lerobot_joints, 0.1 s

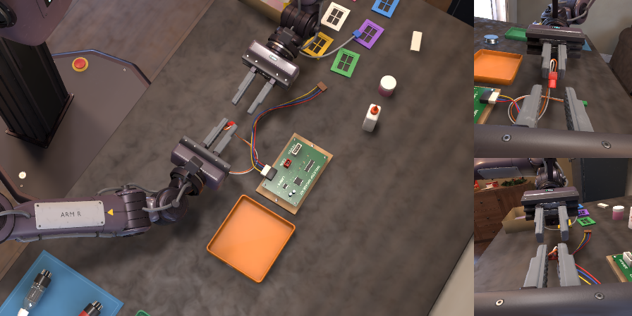R joints 69 60 -109 96 15 41 -111, 503 -90 107, 20 97 -12, 97 -21 -7, 12. L joints 51 23 -51 61 -74 36 -166, 515 -28 105, -22 -95 -21, -98 21 7, 27. Torso joints 676. Camera 738 -666 1561, -12 34 -93, 93 37 1
{"right_j1.pos": 69.0, "right_j2.pos": 60.4, "right_j3.pos": -109.2, "right_j4.pos": 96.0, "right_j5.pos": 14.5, "right_j6.pos": 41.1, "right_j7.pos": -111.2, "right_grip.pos": 11, "left_j1.pos": 51.0, "left_j2.pos": 23.3, "left_j3.pos": -51.1, "left_j4.pos": 60.7, "left_j5.pos": -74.4, "left_j6.pos": 36.2, "left_j7.pos": -165.8, "left_grip.pos": 25, "t1.pos": 676.3}

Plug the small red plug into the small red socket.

{"right_j1.pos": 69.7, "right_j2.pos": 61.3, "right_j3.pos": -109.1, "right_j4.pos": 98.1, "right_j5.pos": 13.4, "right_j6.pos": 36.7, "right_j7.pos": -110.4, "right_grip.pos": 0, "left_j1.pos": 50.2, "left_j2.pos": 27.5, "left_j3.pos": -51.4, "left_j4.pos": 64.3, "left_j5.pos": -70.9, "left_j6.pos": 37.1, "left_j7.pos": -162.8, "left_grip.pos": 25, "t1.pos": 675.9}
